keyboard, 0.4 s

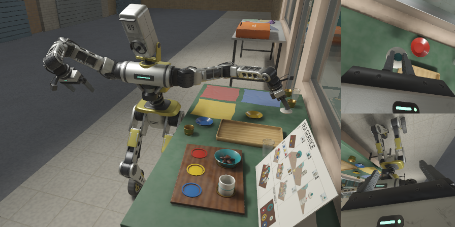R -431 490 1222, 34 81 49, -91 14 39, 110. L 626 616 1299, 56 82 -12, -20 0 -98, 21. Base. Camera 755, 0 45 89, 100 0 0

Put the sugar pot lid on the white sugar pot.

L> a53 r8 s57 e8 x4
